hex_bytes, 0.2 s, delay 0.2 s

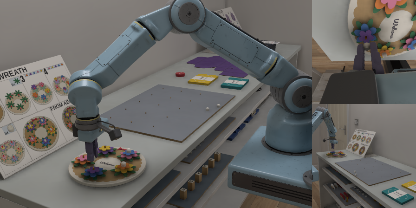R -191 488 947, 0 100 0, 34 0 94, 12. Base. Camera 563, -1 34 94, 100 3 0

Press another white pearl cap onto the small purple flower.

7F77F9811800800800FE7800800800
